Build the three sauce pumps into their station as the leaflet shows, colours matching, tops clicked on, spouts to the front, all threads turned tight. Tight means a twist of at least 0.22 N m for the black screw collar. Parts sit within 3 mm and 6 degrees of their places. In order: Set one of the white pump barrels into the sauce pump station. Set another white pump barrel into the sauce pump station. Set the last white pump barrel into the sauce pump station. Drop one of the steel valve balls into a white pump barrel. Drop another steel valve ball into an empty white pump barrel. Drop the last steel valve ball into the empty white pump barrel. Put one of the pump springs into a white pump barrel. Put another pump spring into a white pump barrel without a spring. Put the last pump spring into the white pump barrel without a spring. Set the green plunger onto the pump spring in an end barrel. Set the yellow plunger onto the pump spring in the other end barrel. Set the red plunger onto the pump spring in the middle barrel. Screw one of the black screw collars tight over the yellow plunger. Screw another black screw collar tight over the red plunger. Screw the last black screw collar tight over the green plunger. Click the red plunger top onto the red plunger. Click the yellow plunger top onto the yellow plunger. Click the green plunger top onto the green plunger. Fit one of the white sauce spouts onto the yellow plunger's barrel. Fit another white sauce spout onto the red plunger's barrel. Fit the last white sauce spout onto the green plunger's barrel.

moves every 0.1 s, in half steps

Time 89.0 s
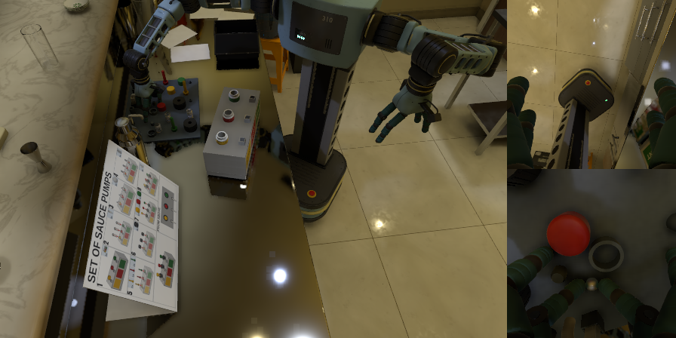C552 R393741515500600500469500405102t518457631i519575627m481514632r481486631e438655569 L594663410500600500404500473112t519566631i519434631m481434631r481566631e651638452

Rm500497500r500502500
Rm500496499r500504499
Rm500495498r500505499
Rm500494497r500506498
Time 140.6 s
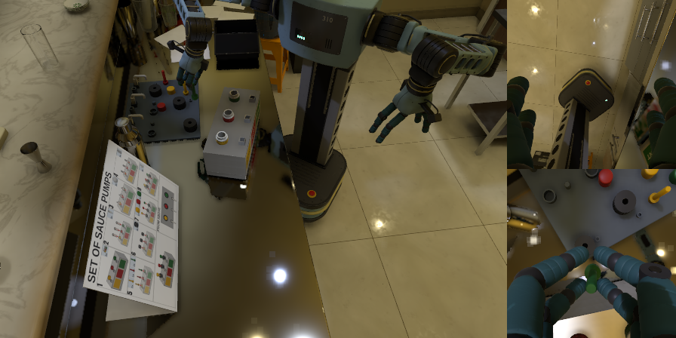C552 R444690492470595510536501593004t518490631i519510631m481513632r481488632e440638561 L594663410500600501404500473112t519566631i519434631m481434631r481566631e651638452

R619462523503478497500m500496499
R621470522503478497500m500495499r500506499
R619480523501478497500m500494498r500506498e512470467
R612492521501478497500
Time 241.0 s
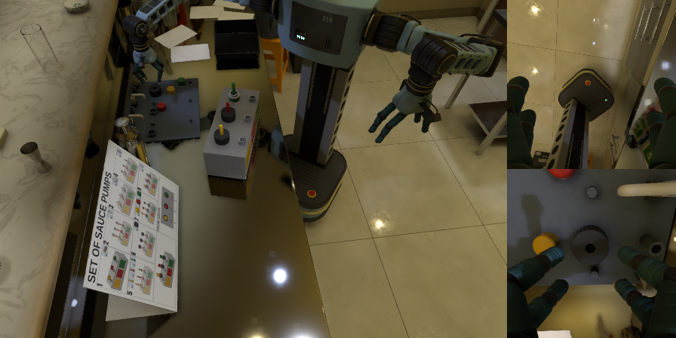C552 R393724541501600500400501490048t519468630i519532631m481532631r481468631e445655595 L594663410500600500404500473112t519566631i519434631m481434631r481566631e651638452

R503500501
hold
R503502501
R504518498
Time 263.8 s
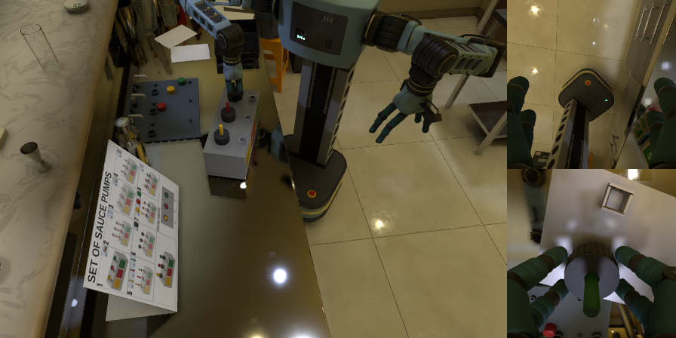C552 R481707497500600500526500403043t519470631i519530630m481530631r481471631e439645562 L594663410500600500404500473112t519566631i519434631m481434631r481566631e651638452

hold
R501498502500486500500
hold
hold
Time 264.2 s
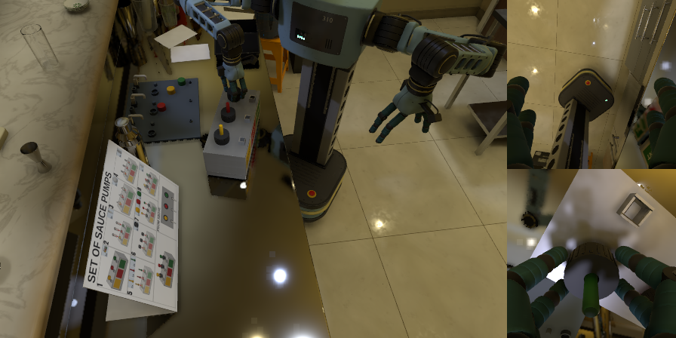C552 R481707497500600500544500410043t519470631i519530630m481530631r481471631e439646561 L594663410500600501404500473112t519566631i519434631m481434631r481566631e651638452

R501500502500502500500t500505500i500496501m500495500r500505500
R499500503500508500500
R499500503500518500500t500505500
R499500503500534500500t500501500i500499500m500499500r500501500e500496500
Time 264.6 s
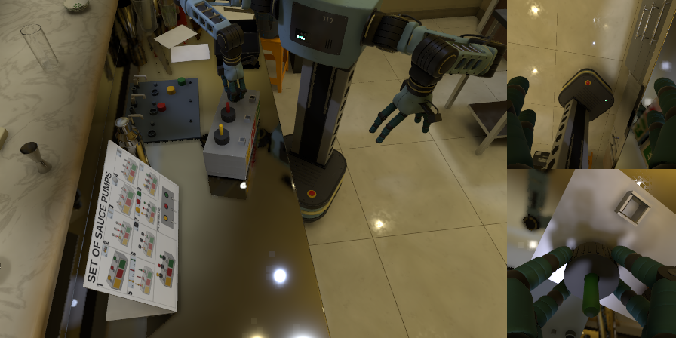C552 R480707497501600500538500408035t519475631i519526631m481526631r481475631e439646561 L594663410500600501404500473112t519566631i519434631m481434631r481566631e651638452

R501500502500568500500t500509497i500486496m500486496r500513496
R501500502500600500500t500516495i500477492m500476492r500523492
R501500502500622500500t500517494i500475491m500474491r500525491e502492499
R501498502500630500500t500517494m500474490
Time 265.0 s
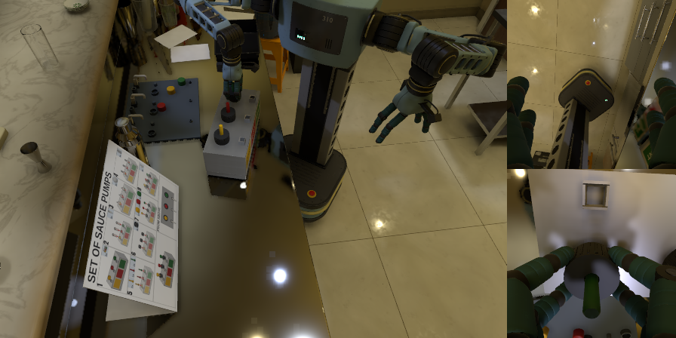C552 R481707497501600500480500402029t519477630i519523630m481524630r481477630e439645561 L594663410500600501404500473112t519566631i519434631m481434631r481566631e651638452

R501498502500634500500i500476490r500524490
R501498502500634500500t499515495i500478491m500476491r500523491
R501498502500634500500t499514495i500479492m500478492r500521492
R502498504500634500500t499513496i500481493m500479493r500520493
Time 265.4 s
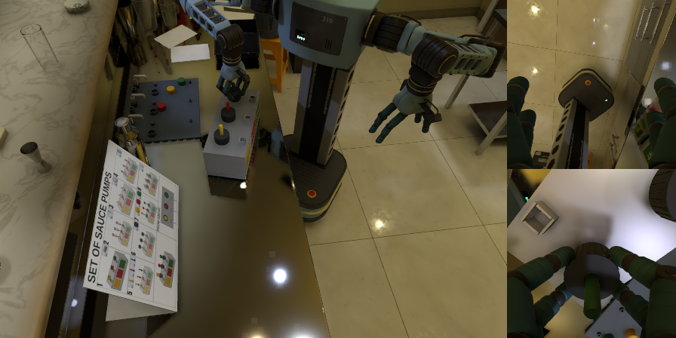C552 R481707497501600500415500448029t519477630i519523630m481524630r481477630e439645561 L594663410500600501404500473112t519566631i519434631m481434631r481566631e651638452

R502498504500634500500t500512496r500519493e501496497
R502498504502634499500i500482493m500480493
R502498504502634499500
R502498504500634500500i500482494e503492497
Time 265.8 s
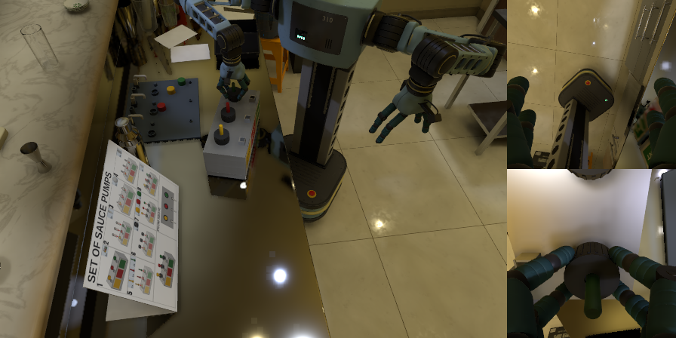C552 R481708497501600500404501526029t519477630i519523630m481524630r481477630e439644561 L594663410500600501404500473112t519566631i519434631m481434631r481566631e651638452

R502498504500634500500
R502498504500634500500
R502498504502634499500
R502498504502632499500
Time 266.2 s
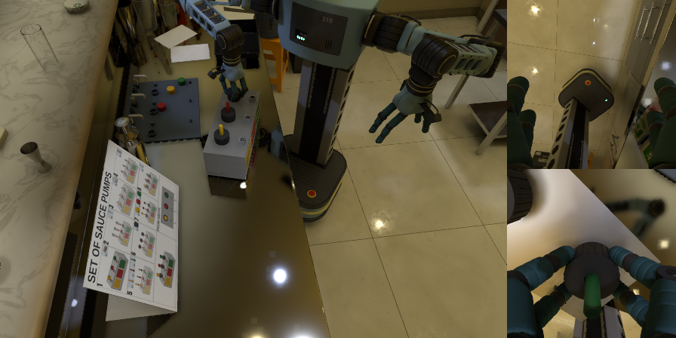C552 R480708497501600500453500588029t519477630i519523630m481524630r481477630e439644562 L594663410500600501404500473112t519566631i519434631m481434631r481566631e651638452

R502498504503632501500e500492496
R502498504501634502500i500481493m500479492
R502498504501634502500
R502498504500634500500
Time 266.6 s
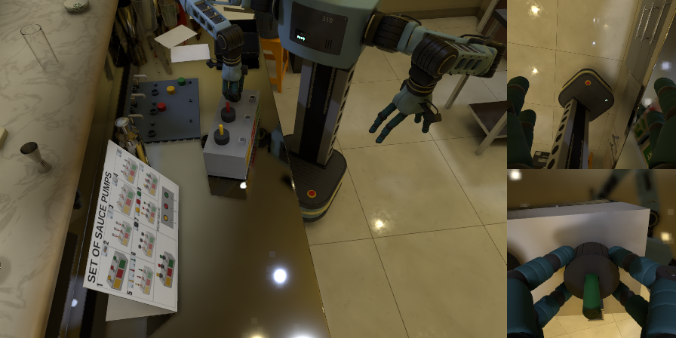C552 R480708497500600500532500595029t519477630i519523630m481524630r481477630e439643561 L594663410500600501404500473112t519566631i519434631m481434631r481566631e651638452

R502498504502634499500
R502498504502634499500t499513496i501480493m501478492r501521492e501494497
R502498504502634499500
R502498504500634500500
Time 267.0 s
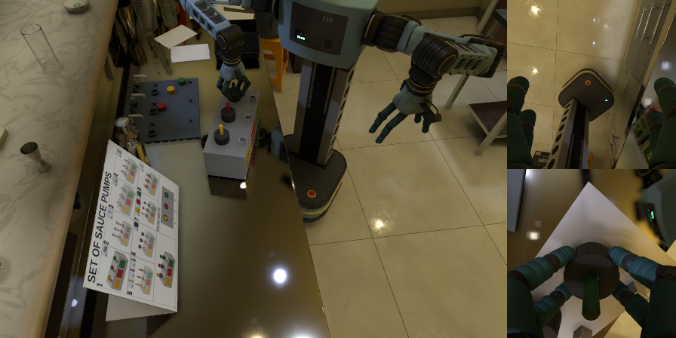C552 R480708497500600500591500542029t519477630i519523630m481524630r481477630e439643561 L594663410500600501404500473112t519566631i519434631m481434631r481566631e651638452

R503498503500634500500
R503498501502632499500e500494496
R501498502502632499500
R501498502502626499500
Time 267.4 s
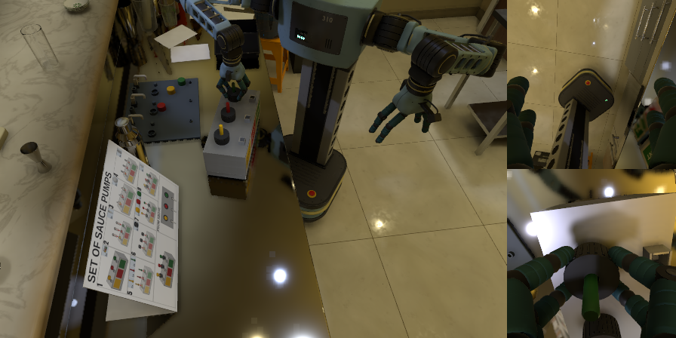C552 R480708497500600500593500463029t519477630i519523630m481524630r481477630e439642561 L594663410500600500404500473112t519566631i519434631m481434631r481566631e651638452

R501498502500590500500
hold
hold
hold
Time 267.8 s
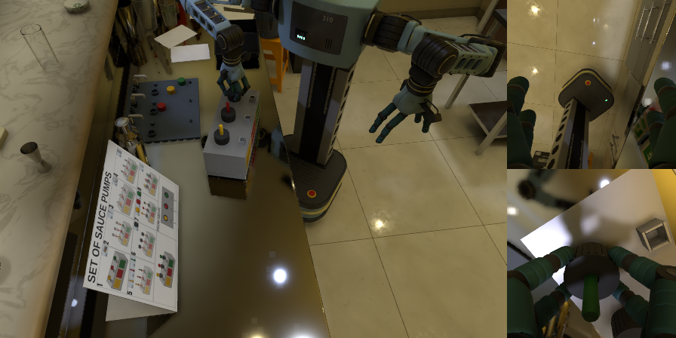C552 R480708497500600500578500438029t519477630i519523630m481524630r481477630e439643561 L594663410500600501404500473112t519566631i519434631m481434631r481566631e651638452

Ri501481493m501478492r501521492
hold
Ri501481493m501478492r501520492
R501496502i501481493m501478492r501521492
Ri501481493m501478492r501521492
Ri501481493m501478491r501521492
R503496501i501481494m501478492r501521493
Ri501481494m501478492r501521493
Ri501481493m501478492r501521492
Ri501481493m501478492r501521492
Rt499506498i501490497m501489497r501511497
R501496502500498500500t500501500i500501500m500501500r500500501
R501496502500490500500t500498500i500502500m500502500r500498500
R501496502500476500500t500496500i500504500m500504500r500496500
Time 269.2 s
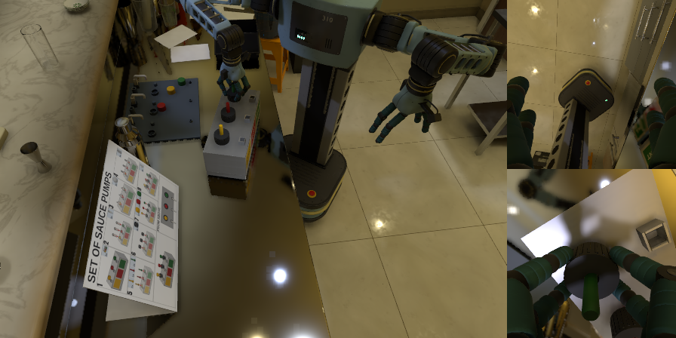C552 R480708497500600500580500439033t519476630i519525631m481526631r481475631e439642561 L594663410500600500404500473112t519566631i519434631m481434631r481566631e651638452

R501498502500450500500i500503500
R501500502500414500500e501496497
R501500502500386500500
R501500502500372500500
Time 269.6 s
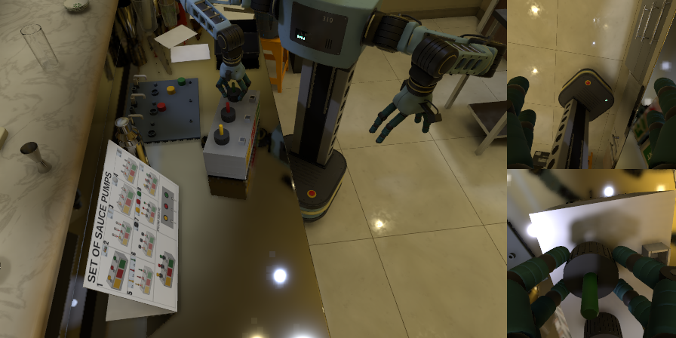C552 R481708497500600500598500480039t519472630i519527631m481528631r481472631e439642561 L594663410500600501404500473112t519566631i519434631m481434631r481566631e651638452

R502498504499368498500t500499500i500502500r500499500
R502500504497368499500m500501500r500498500
R500500504497366499500t500498500e502500499
R499500503498366501500
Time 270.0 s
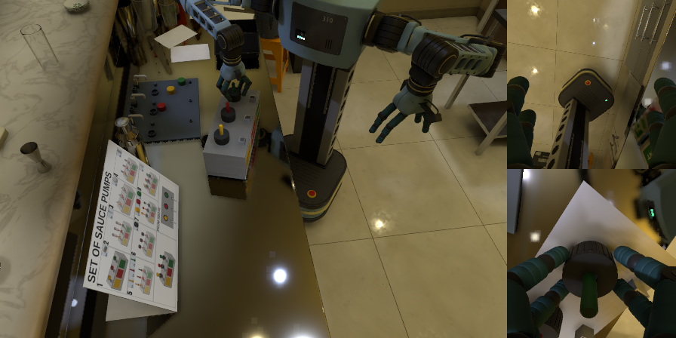C552 R481708497501600500582499557041t519471630i519529631m481529631r481471631e439643561 L594663410500600500404500473112t519566631i519434631m481434631r481566631e651638452

R501498502498366501500i500501500
R501498502498368501500t500499501
R501500502500368500500
R499500503498366501500e500500500
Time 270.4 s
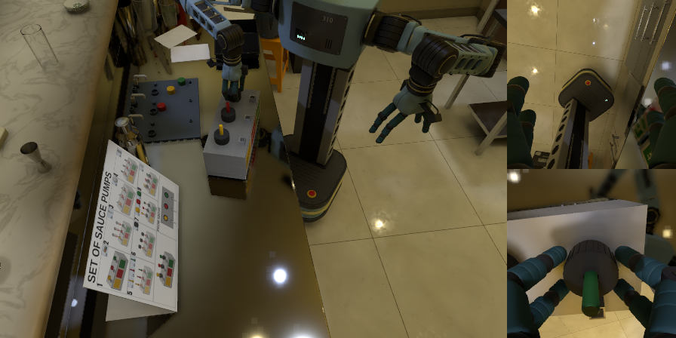C552 R481707497501600500516500599043t519470631i519529631m481529631r481471631e439644561 L594663410500600501404500473112t519566631i519434631m481434631r481566631e651638452

R499500503498366501500
R501498502498366501500
R501498502500366500500
R501500502499366498500e501498497
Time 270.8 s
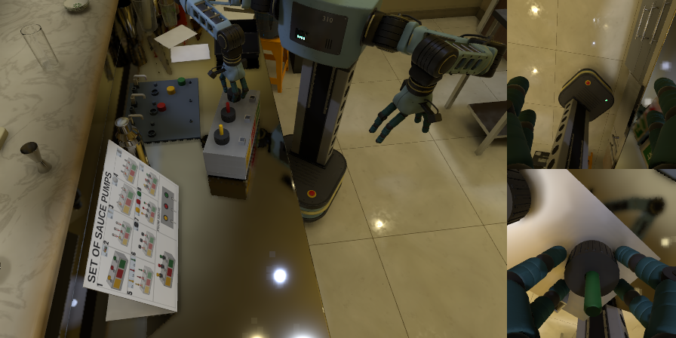C552 R481707497500600500438500579044t519470631i519529631m481529631r481471631e439644561 L594663410500600500404500473112t519566631i519434631m481434631r481566631e651638452

R501500502499368498500
R499498503497368499500
R499498503498368501500
R499500503498366501500
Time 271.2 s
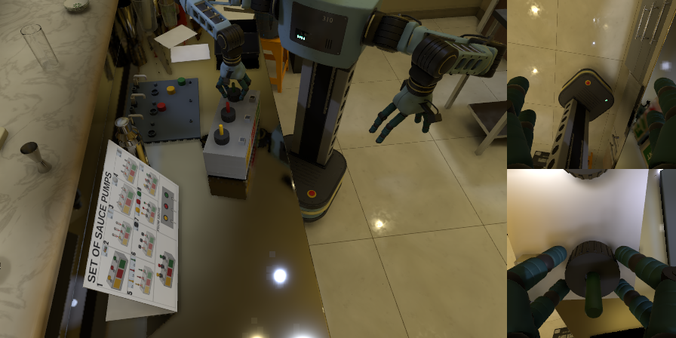C552 R481707497500600500400500510044t519470631i519530631m481529631r481471631e439644561 L594663410500600501404500473112t519566631i519434631m481434631r481566631e651638452

R501500502500366500500e500500496
R501500502499366498500
R501500502499366498500
R501498502499366498500
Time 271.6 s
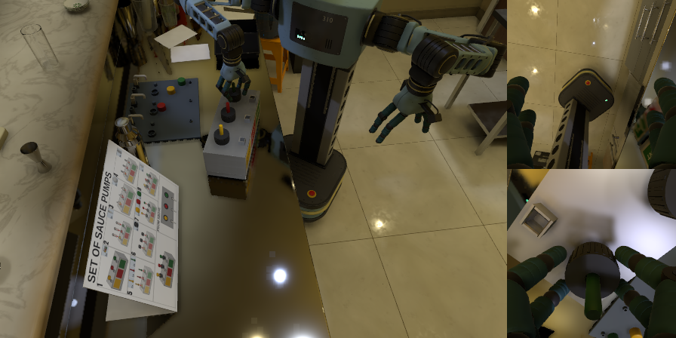C552 R481708497501600500425501434044t519470631i519530631m481529631r481471631e439645561 L594663410500600501404500473112t519566631i519434631m481434631r481566631e651638452

R499498503498368501500e500498500
R499500503498368501500
R501500502498368501500
R502500504500366500500
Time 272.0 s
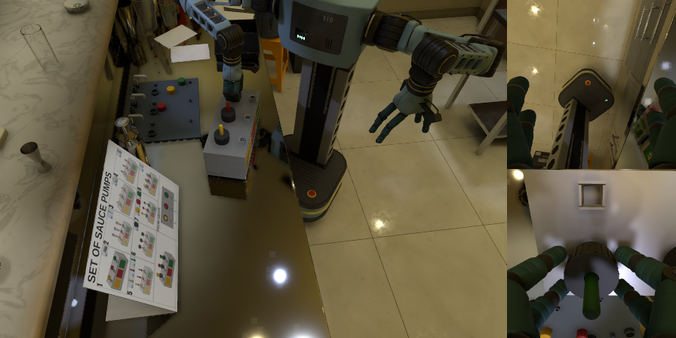C552 R481708497500600500496500400044t519470631i519530631m481529631r481471631e439645561 L594663410500600500404500473112t519566631i519434631m481434631r481566631e651638452

R501498502500390500500
R499498503500434500500
hold
hold
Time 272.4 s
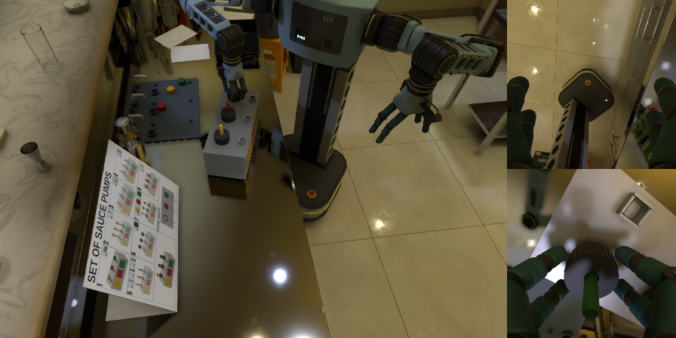C552 R481707497500600500544500410044t519470631i519530631m481529631r481471631e438646561 L594663410500600501404500473112t519566631i519434631m481434631r481566631e651638452

R501500502
R501500502500500500500
hold
Rt500505500i500496501m500496501r500504501
R501500502500504500500
R501500502500512500500t500505500i500496500m500496500r500505500
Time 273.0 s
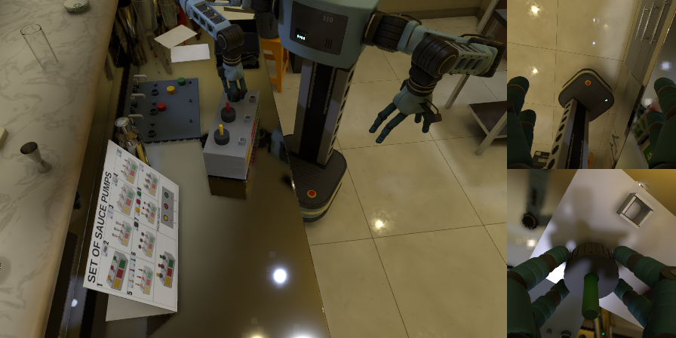C552 R481708497500600500544500410038t519473631i519527631m481527631r481473631e438646561 L594663410500600501404500473112t519566631i519434631m481434631r481566631e651638452

R501500502500524500500t500502500r500502500e501494497
R501498502500548500500t500507498i500489497m500489497r500512497
R501498502500582500500t500513496i500480494m500480494r500520494
R501498502500608500500t500514496i500480494m500478493r500521493
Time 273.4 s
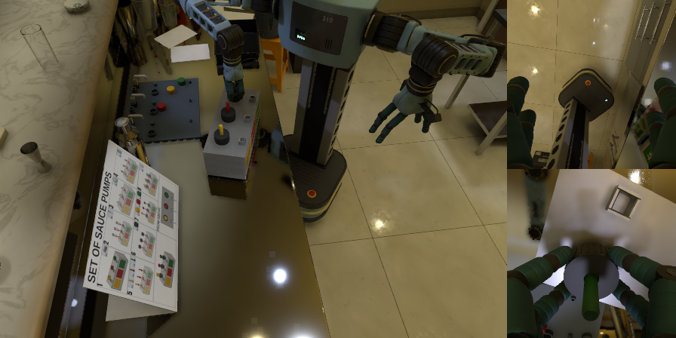C552 R481708497500600500518500402030t519477631i519523630m481525631r481476631e439645561 L594663410500600501404500473112t519566631i519434631m481434631r481566631e651638452

R501498502500622500500t499513496i500481493m500478492r500521492e500494500
R502498504500628500500
R502498504500628500500t499511497m500480493r500520493
R502498504500628500500t499509497i500484495m500482494r500518494
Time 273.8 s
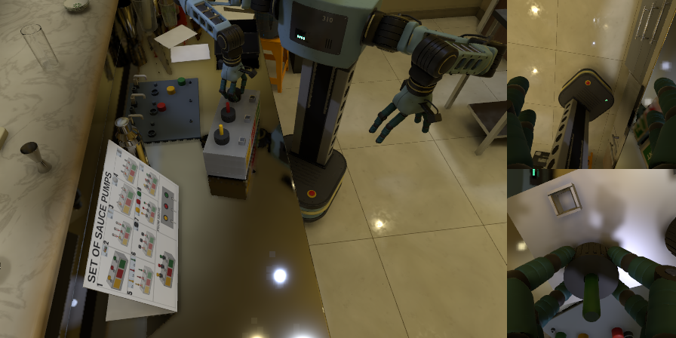C552 R481708497500600500446500416028t519478630i519522630m481524631r481476631e439645561 L594663410500600501404500473112t519566631i519434631m481434631r481566631e651638452

R502498504500628500500i500486496m500483495r500516495e500498500
R502498504502628499500t499508498i500487496m500484495r500515495
R502498504502628499500t499507498m500485496r500514496
R502498504502628499500i500488496e501494497
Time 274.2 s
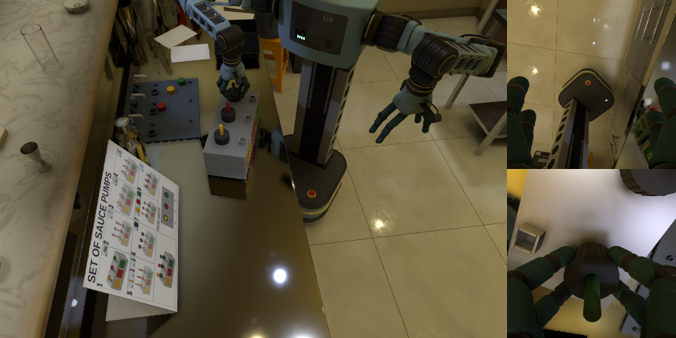C552 R480708497501600500402501479029t519477630i519522631m481525631r481476631e439645561 L594663410500600501404500473112t519566631i519434631m481434631r481566631e651638452

R502498504500628500500
R502498504500628500500
R502498504500628500500
R502498504502604499500
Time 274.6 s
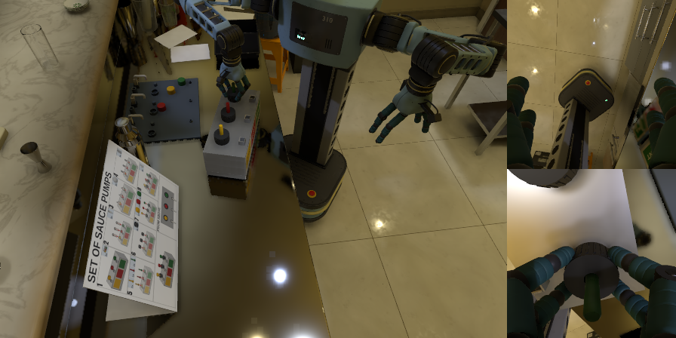C552 R480708497501600500415501553029t519477630i519522630m481525631r481476631e439644561 L594663410500600501404500473112t519566631i519434631m481434631r481566631e651638452

R503498503500564500500t500508498i500487496m500483495r500515495
hold
R503498503500508500500
hold
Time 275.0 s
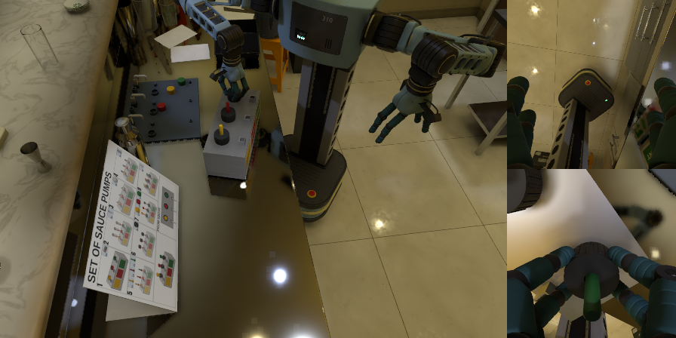C552 R480708497500600500433500574029t519477630i519522630m481524631r481477631e439645561 L594663410500600500404500473112t519566631i519434631m481434631r481566631e651638452

hold
Rt500504499i500494498m500492498r500507498
Rt500499500i500499500m500499500r500499500
Rt500498500i500502500m500502500r500498500
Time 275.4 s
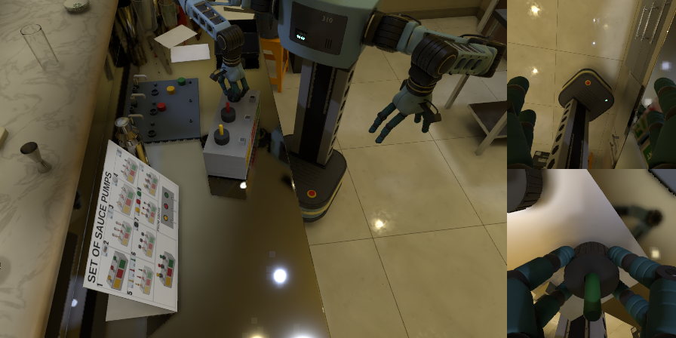C552 R480708497500600500432500574030t519477630i519523630m481525631r481477631e439645561 L594663410500600501404500473112t519566631i519434631m481434631r481566631e651638452

Rt500496500i500504500m500504500r500496500
Rt500493500i500507500m500507500r500492500
Rt499492500i500508500m500507500r500492500
Rt499495500i500508500m500504500r500494500
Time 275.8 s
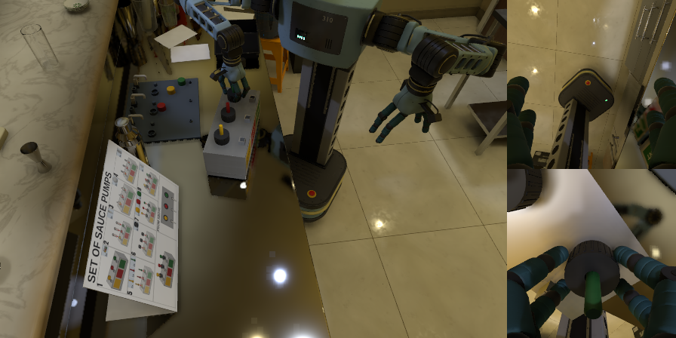C552 R481708497501600500433500574043t519470630i519529631m481531631r481470631e439645561 L594663410500600500404500473112t519566631i519434631m481434631r481566631e651638452

Ri500504500r500498500
Ri500501500
hold
Rt500500501
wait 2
R499474503
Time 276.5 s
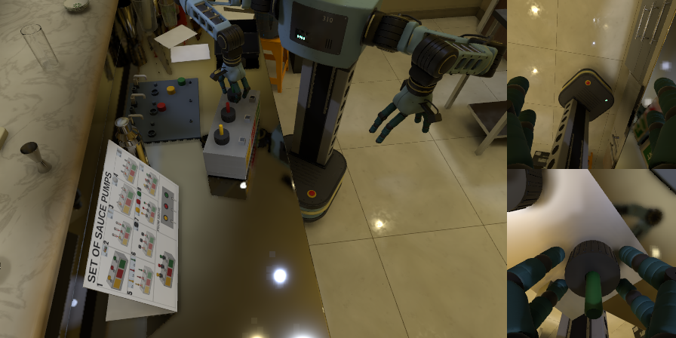C552 R481708497501600500433500574049t518468631i519533631m481532631r481468631e439645561 L594663410500600501404500473112t519566631i519434631m481434631r481566631e651638452

R499444503e504474505
R497410503
R489394505499498503500
R459402510496492506500
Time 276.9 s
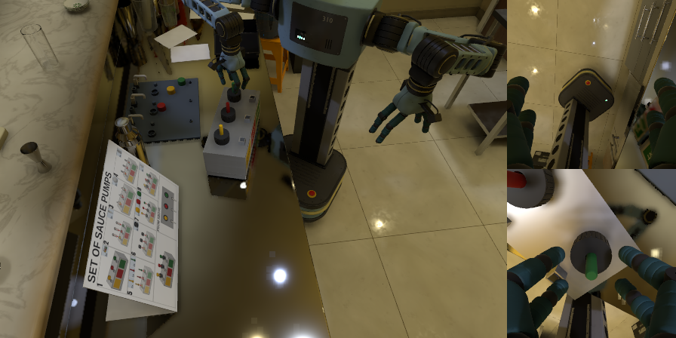C552 R480695497500600499433501574049t518468631i519533631m481532631r481468631e439640563 L594663410500600501404500473112t519566631i519434631m481434631r481566631e651638452

R423422518491484510500
R393452524487478512500
R376474529486474514500
R369494529484472515500
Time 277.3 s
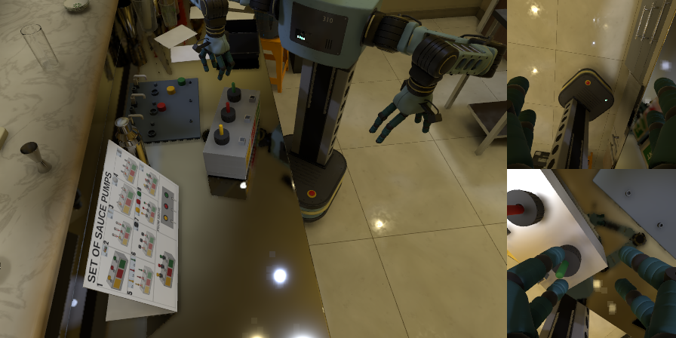C552 R464684500495600492425502566049t518468631i519533631m481532631r481468631e440642576 L594663410500600501404500473112t519566631i519434631m481434631r481566631e651638452

R369506529483472518500
R369516529483474516500
R372524530483474516500
R373534532482474514500
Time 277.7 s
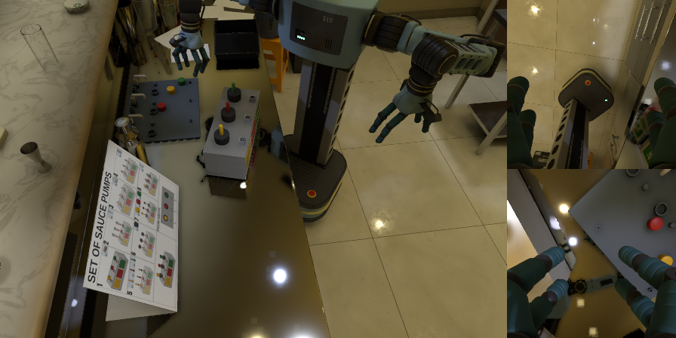C552 R441686504489597480415502553049t518468631i519533631m481532631r481468631e443650590 L594663410500600501404500473112t519566631i519434631m481434631r481566631e651638452

R375542531482474514500
R378554530481476512500
R384564528481478512500
R395578528483480511500
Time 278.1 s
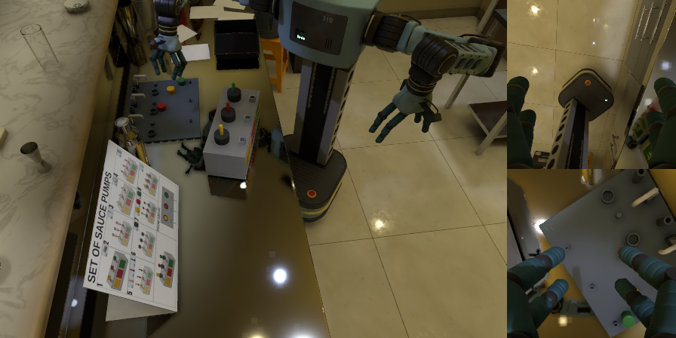C552 R420695509488594468408501539049t518468631i519533631m481532631r481468631e448654599 L594663410500600500404500473112t519566631i519434631m481434631r481566631e651638452

R407590525484482509500
R425602522488484507500e507512506
R444608516491488506500e501510497
R468596511493494505500
